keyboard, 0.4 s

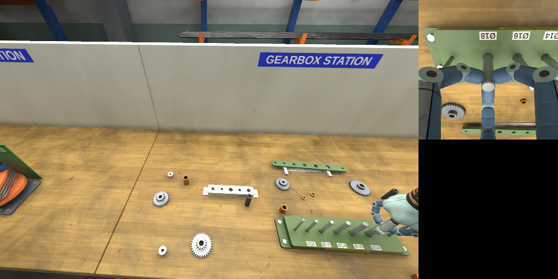R 542 553 203, -1 100 0, -84 0 55, 12, tips 0 -14 132, 12 6 132, -12 7 132. Base. Camera 646, 0 66 75, 100 0 0

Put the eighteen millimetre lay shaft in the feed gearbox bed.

> z7 thumb 0 -10 4 index 14 7 7 middle -14 8 7
